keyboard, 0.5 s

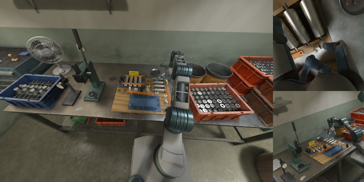R 325 656 707, 0 100 0, 96 0 29, 83, tips 0 -126 136, 31 0 158, 0 -24 99, -31 0 157. Base. Head 4 50. Camera 1543, 0 77 64, 100 0 0

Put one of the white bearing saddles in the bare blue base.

> f20 s5
